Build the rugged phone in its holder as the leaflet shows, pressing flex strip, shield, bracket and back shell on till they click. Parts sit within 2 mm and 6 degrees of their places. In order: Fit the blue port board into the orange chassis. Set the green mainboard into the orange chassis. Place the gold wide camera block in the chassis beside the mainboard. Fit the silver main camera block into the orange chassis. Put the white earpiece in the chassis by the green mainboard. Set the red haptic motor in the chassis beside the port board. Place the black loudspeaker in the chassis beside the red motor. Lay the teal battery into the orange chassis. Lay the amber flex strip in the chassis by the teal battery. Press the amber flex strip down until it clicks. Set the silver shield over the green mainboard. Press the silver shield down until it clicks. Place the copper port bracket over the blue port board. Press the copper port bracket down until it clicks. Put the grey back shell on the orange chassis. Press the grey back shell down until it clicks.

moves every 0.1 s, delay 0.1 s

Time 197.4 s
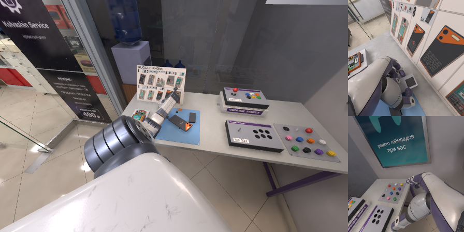C546 R617564265518557580598493482096t515488623i521606624m504606625r487607622l472604602e613562158 L480668438511594532594500467018t517477607i517431608m507456567r490460560l479460554e468616337 E557546

L500485498m500500497r500499498l500499498
L500476494500499500500
L498479478500498500500
L497489461500496500500i501505498m500499500r499498499l500499500
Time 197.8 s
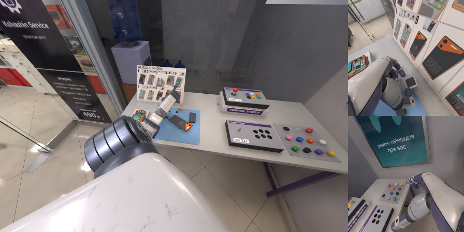C546 R617564265518557580598493482096t515488623i521606624m504606625r487607622l472604602e613562157 L479661435511594532595500468018t517477607i517431608m507456564r490459558l479459552e464618334 E557546

L496497451500495500500e478522467
L496499450500495500500e479519467
L496501449499496500500
L496501450499495500500
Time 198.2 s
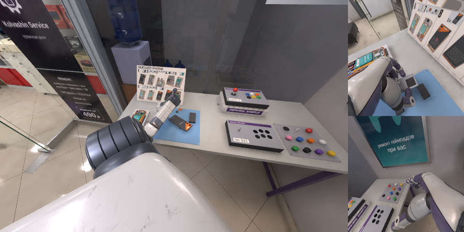C546 R617564265518557580598493482096t515488623i521606624m504606625r487607622l472604602e613562158 L478660414509594533597500474019t517477607i517431608m507455565r490458557l478458552e456626320 E557546

L496503451500495500500
L497506451500495500500
L497514464
L498521479499498500500e495505482
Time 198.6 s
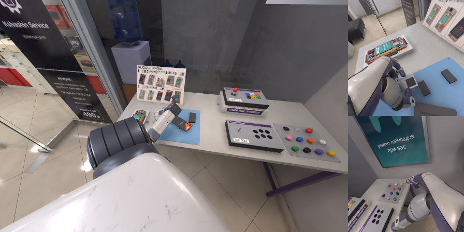C546 R617564265518557580598493482096t515488623i521606624m504606625r487607622l472604602e613562158 L476662396507594534598500480019t517477607i517431608m507455565r490458557l478458552e452632306 E557546

L500519492
L500512498
L500506500
L500503500
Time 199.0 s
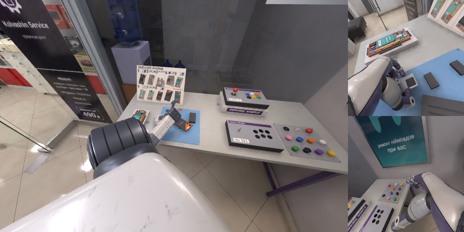C546 R617564265518557580598493482096t515488623i521606624m504606625r487607622l472604602e613562157 L476668393507594533598500481019t517477607i517431608m507455565r490458557l478458552e451632303 E557546

Lt500499499i500502499
Lt500501500i500499500
Lt500503500i500497500
Lt500504500i500496500
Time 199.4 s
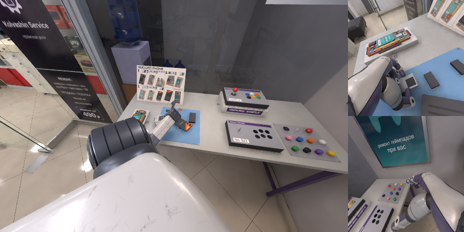C546 R617564265518557580598493482096t515488623i521606624m504606625r487607622l472604602e613562158 L476668393507594533598500481020t517478607i517430608m507455565r490458557l478458552e452632304 E557546

Lt500501500m500501503r500500502l500501502
Lt499500500m500501505r500500504l500502503
Lm500501507l500501502
Li500500499m500500506r500500504l501502503
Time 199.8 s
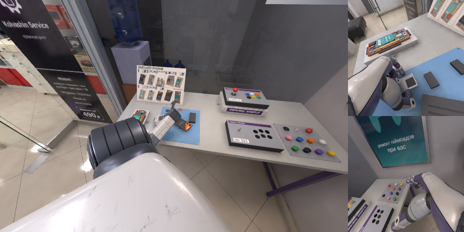C546 R617564265518557580598493482096t515488623i521606624m504606625r487607622l472604602e613562158 L476668393507594533598500481023t517480607i517427608m507456570r490458561l478460555e452632304 E557546

Lr500500502l501501503
Lt500499499m500500502r500500502l501501503
Lr500500502
L500498500m500500501l500500502
L500495500500501500500r500501501
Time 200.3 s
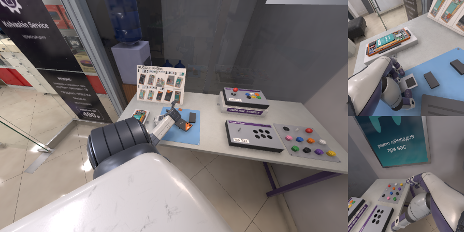C546 R617564265518557580598493482096t515488623i521606624m504606625r487607622l472604602e613562158 L476668393507594533598500481022t516479606i517427607m507456574r490458564l479461558e452632304 E557546

L499489500500511500500r500501501
L498486501500524500500t500501500i499499500
L496488501500538500500r500501501e446483489
L496494501500547500500e435472489
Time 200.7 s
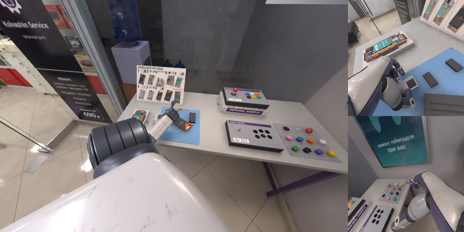C546 R617564265518557580598493483096t515488623i521606624m504606625r487607622l472604602e613562157 L476664393514594531591500460023t516479606i517427607m507456574r490459565l478461559e439629301 E557546

L497497501500552500500e431462492
L498499502500553499500
L498499503500554499500e439441513
L498499503500552499500
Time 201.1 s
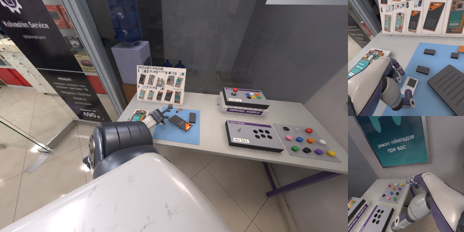C546 R617564265518557580598493483096t515488623i521606624m504606625r487607622l472604602e613562158 L475663394531594510531500405023t516480606i516426607m507456574r490460566l478461559e413610302 E557546

L498498503500539498500
L499498503500527498500
L500499502500520499500
L499500501500519500500e495453533
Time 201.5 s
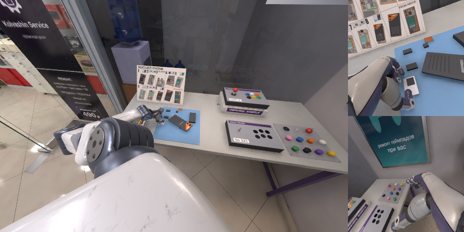C546 R617564265518557580598493482096t515488623i521606624m504606625r487607622l472604602e614562157 L475662394534594496489500401023t516480606i516426607m507456574r490460566l478461559e403588314 E557546

L499500500500518500500
L499500501500518500500e506458533
L500501502500516500500e508478522
L500500503500515500500e504502505
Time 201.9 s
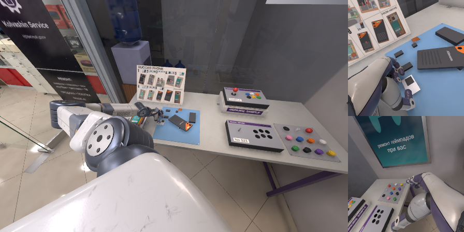C546 R617564265518557580598493482096t515488623i521606624m504606625r487607622l472604602e613562158 L475662394531594488464500407023t516480606i516426607m507456574r490460566l478461559e404572327 E557546

L500499501500515500500
L500499500500515499500e502530488
L501500500500515499500e505532488
L501500500500515500500
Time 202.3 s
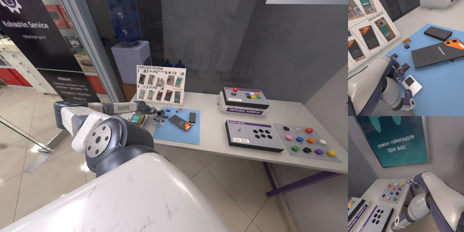C546 R617564265518557580598493482096t515488623i521606624m504606625r487607622l472604602e613562158 L475662394528594481445500416023t516480606i516426607m507456574r490460566l478461559e406582323 E557546

L501501500500520500500
L501501501499534500500
L502501502499545500500
L502499503500547500500
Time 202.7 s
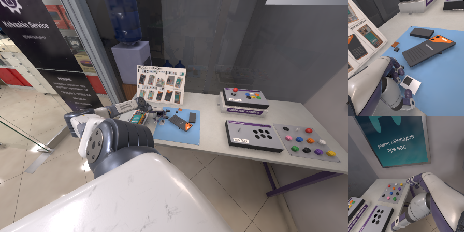C546 R617564265518557580598493482096t515488623i521606624m504606625r487607622l472604602e613562158 L475663394519594471418500443023t516480606i516426607m507456574r490460566l478461559e414590330 E557546

L501499502500544500500
L501499501500539500500
L500499500500535500500
L500499500500524500500
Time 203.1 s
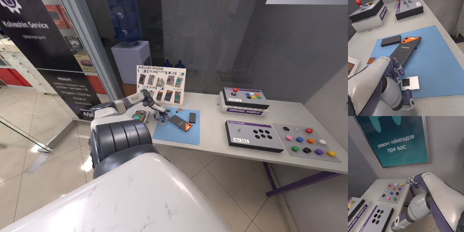C546 R617564265518557580598493482096t515488623i521606624m504606625r487607622l472604602e613562157 L475663394500594466400500500023t516480606i516426607m507456574r490460566l478461559e431591342 E557546

L500499500500512500500
hold
hold
hold
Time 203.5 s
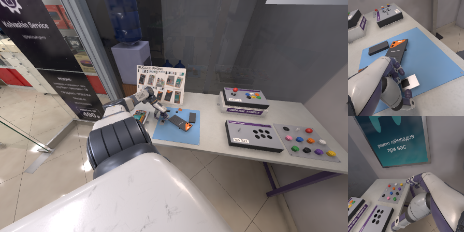C546 R617564265518557580598493482096t515488623i521606624m504606625r487607622l472604602e613562157 L474663394495594466401501517023t516480606i516426607m507456574r490460566l478461559e434592345 E557546

hold
L504507497
L507513495500500501500
L506515495
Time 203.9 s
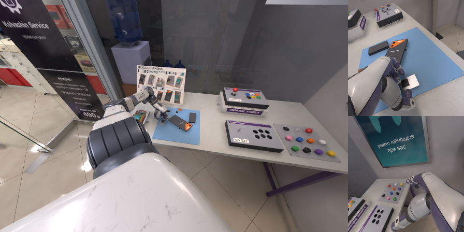C546 R617564265518557580598493482096t515488623i521606624m504606625r487607622l472604602e613562158 L475664393495594466401500516023t516480606i516426607m507456574r490460566l478461559e435593344 E557546

L503512498
L501508499
hold
hold
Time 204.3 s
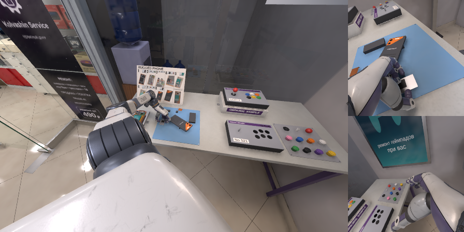C546 R617564265518557580598493482096t515488623i521606624m504606625r487607622l472604602e613562157 L477669392494594466401500516023t516480606i516426607m507456574r490460566l478461559e437595344 E557546

Lt501495500i501505500
hold
Li501505500
Lt500499500i500502500
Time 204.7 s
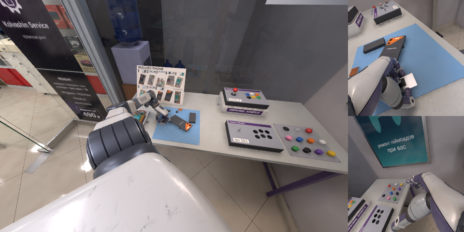C546 R617564265518557580598493482096t515488623i521606624m504606625r487607622l472604602e613562158 L477669392494594466401500516018t517476607i517430608m507456574r490460566l478461559e437595344 E557546

Lt500500499i500502499m500500499
Lt499498499i500504498m500500497r500500497l501500498
Lt500498499
Lt500496499i501504499m500500497r500500497l501499497
Lm500500497r500500497l501500497
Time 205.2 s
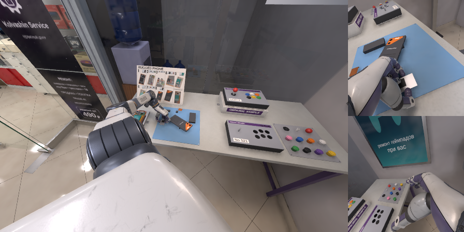C546 R617564265518557580598493482096t515488623i521606624m504606625r487607622l472604602e613562158 L477669392494594466401500516018t517477606i517431607m507456571r490460563l479461557e437595344 E557546

Lm500500497
Lm500500497r500500497l500500498
hold
L500498500m500500497r500499498l500499498
L500494500
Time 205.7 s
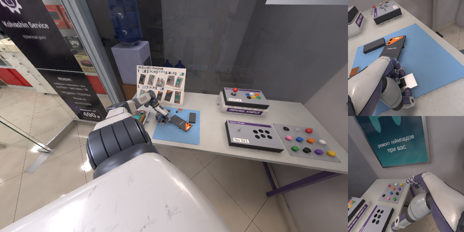C546 R617564265518557580598493482096t515488623i521606624m504606625r487607622l472604602e613562158 L477669392494594466401500516018t517476606i517430608m507456567r490460560l479461554e436595344 E557546

L499485500
L497476501500498500500m500499499r500499498l500499499
L487474505500486500500e472487491
L474477510500473500500e463488481
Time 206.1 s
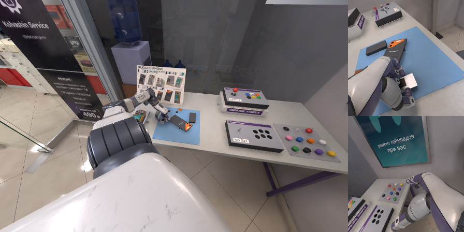C546 R617564265518557580598493482096t515488623i521606624m504606625r487607622l472604602e613562157 L476661393495594466401499514018t517476606i517430608m507456565r490458558l479460553e429591342 E557546

L465486513500464500500
L461494515500460500500
L460500514500459501500
L461500515500460501500
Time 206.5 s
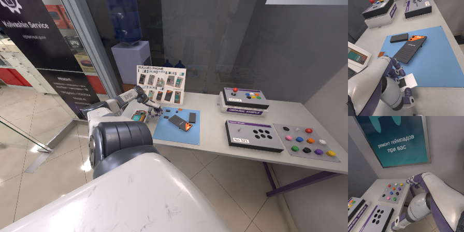C546 R617564265518557580598493483096t515488623i521606624m504606625r487607622l472604602e614562157 L462656398512594468407499462019t517476606i517430608m507455565r490458557l478459552e415589330 E557546

L462500515500460501500
L462501514500460500500e477497471
L461501513500459500500e480499470
L463502512499460501500e488509471
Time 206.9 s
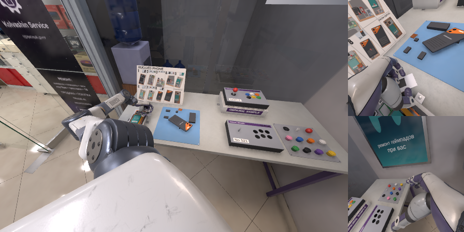C546 R617564265518557580598493483096t515488623i521606624m504606625r487607622l472604602e613562158 L446656405527594479444498418019t517476606i517430608m507455565r490458557l478459552e405588318 E557546

L471507510500468500500e496514478
L479512508500476500500e499510487
L489511505500487501500
L497506502
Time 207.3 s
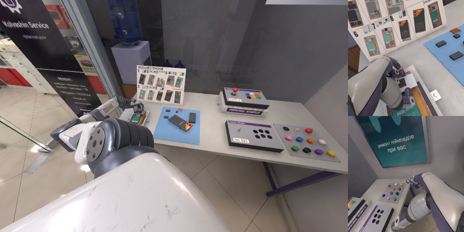C546 R617564265518557580598493482096t515488623i521606624m504606625r487607622l472604602e613562158 L435659409534594491482497402019t517476606i517430608m507455565r490458557l478459552e404592312 E557546

hold
hold
hold
hold
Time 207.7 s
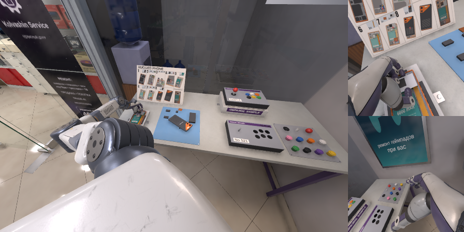C546 R617564265518557580598493482096t515488623i521606624m504606625r487607622l472604602e613562158 L435660410533594492484497401019t517476606i517430608m507455565r490458557l478459552e404592312 E557546

L500503500499500499500
L500505501
L500505501
L500503501
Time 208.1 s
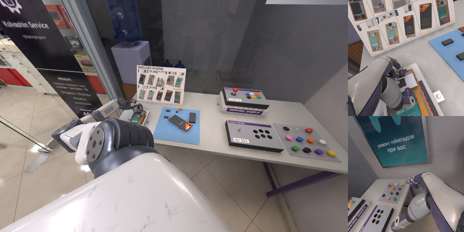C546 R617564265518557580598493482096t515488623i521606624m504606625r487607622l472604602e613562158 L435661410534594491484496401019t517476606i517430608m507455565r490458557l478459552e405593312 E557546

hold
L500501500t500498499i500504499
Lt500499500i500501500
Lt500501500i500499500
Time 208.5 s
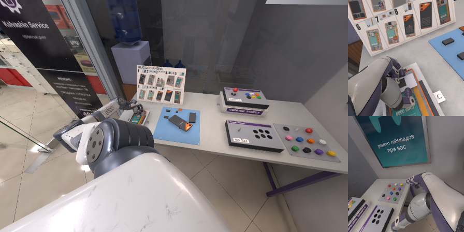C546 R617564265518557580598493482096t515488623i521606624m504606625r487607622l472604602e613562158 L435662410534594491484497401019t517476606i517430608m507455565r490458557l478459552e405593312 E557546

Lt500503500i500497500
hold
Lm500501504r500502503l500500502
Lm500501506r500503503l500501503
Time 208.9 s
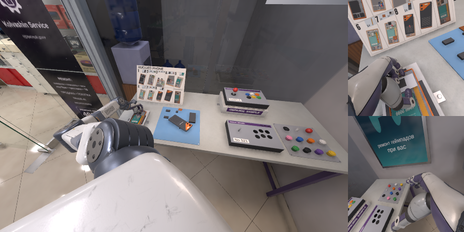C546 R617564265518557580598493482096t515488623i521606624m504606625r487607622l472604602e613562158 L435662410534594491484497401023t517479606i517428608m507455565r490458557l478459552e405593312 E557546

Lt499500500m500501507r500501506
Lm500500505
Lm500500503r500500503l500500502
Lm500500502r500500502
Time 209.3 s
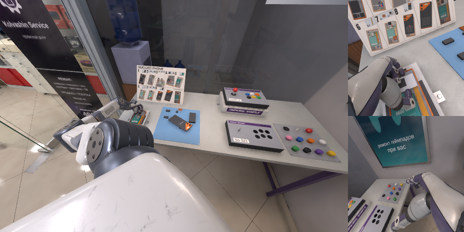C546 R617564265518557580598493482096t515488623i521606624m504606625r487607622l472604602e613562158 L435662410534594491484497401022t516479606i517427608m507456573r490460563l478460555e405593312 E557546

L500499500r500500502
L500498500l500500502
L500496500t501495500i500505500l501501503
L500497500500500499500r500500501
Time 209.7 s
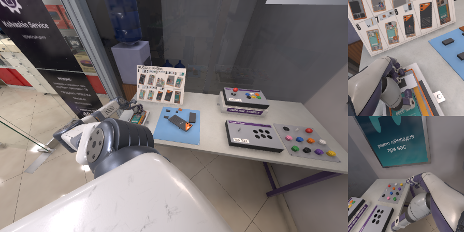C546 R617564265518557580598493482096t515488623i521606624m504606625r487607622l472604602e613562158 L435661410534594491484497401021t516478606i517428608m507456574r490460565l478460558e405593312 E557546

L500498500501500499500i500505500
L500500500i501505500
L500500500501500500500t500499500
L500500500501500500500t500498500
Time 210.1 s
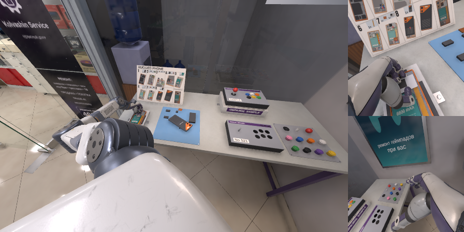C546 R617564265518557580598493482096t515488623i521606624m504606625r487607622l472604602e613562158 L435661410535593492484498401013t517474606i518435608m507456574r490460566l479461560e405593312 E557546

L500500500502500500500t500497500
Lt500499500
Lt500499499i500503499m500500499r500500499l500500499
L501501500t501498500i500501500m500500501r500499500l500499500
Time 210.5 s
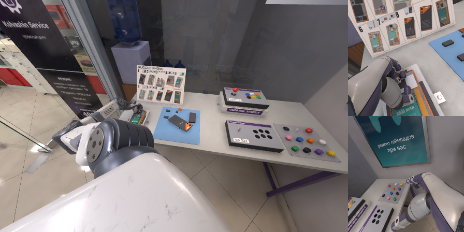C546 R617564265518557580598493482096t515488623i521606624m504606625r487607622l472604602e613562158 L435660410535594494484500401010t517472606i518436608m507456574r490460566l479461560e405594311 E557546

L501503500t500498499i500502499m499500500r500500499l500500499
L501505500t500498500i499499500m500500501r500500501l500500501
L501507500i500499500
L501508500
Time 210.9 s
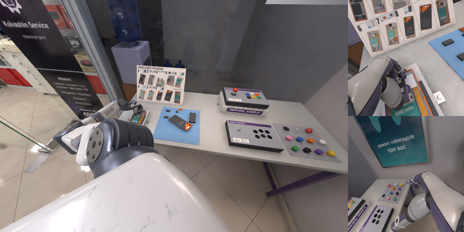C546 R617564265518557580598493482096t515488623i521606624m504606625r487607622l472604602e613562158 L435662410535593494484500401007t517470605i518438607m506457574r490460566l479461560e405595311 E557546

L501510499500500500500t500500501
L501513500
L502516500t500501502i499499502
hold
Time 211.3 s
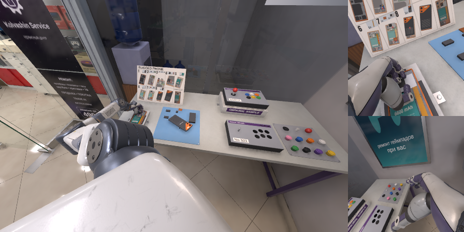C546 R617564265518557580598493482096t515488623i521606624m504606625r487607622l472604602e613562159 L436662411535593495484501401007t518469605i518437606m507456574r490460567l479461560e406596313 E557546

hold
L501512500t499502503i499498503
L501508500
L500503500t499502504i499498503
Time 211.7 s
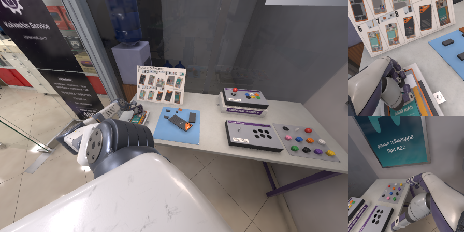C546 R617564265518557580598493482096t515488623i521606624m504606625r487607622l472604602e613562159 L435662411535594495484501401007t518469605i518437607m507456574r490460567l479461560e406596312 E557546

L499497500t499502504
L496492500
L492487501t500503502
L490487501t500500499i500501499
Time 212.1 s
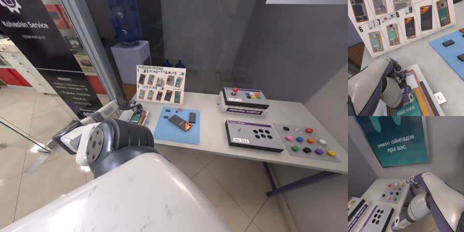C546 R617564265518557580598493482096t515488623i521606624m504606625r487607622l472604602e613562157 L434659410535593494484500401010t517471609i517435609m507456574r490460567l479461560e404594310 E557546

L491490501t500499498
L494495501
hold
Li500500499
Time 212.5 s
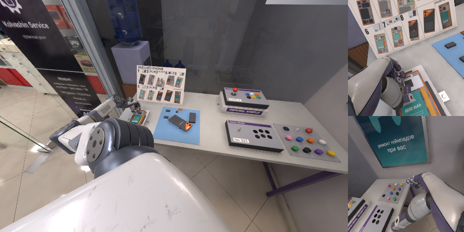C546 R617564265518557580598493482096t515488623i521606624m504606625r487607622l472604602e613562158 L431656410535593494484500401009t517470607i517436609m507456574r490460567l479461560e404593310 E557546

hold
hold
L514500502500493500500t500509501i499492500e500502497
L529500505500485500500e500503497
L541500506500480500500i499493500e506512498
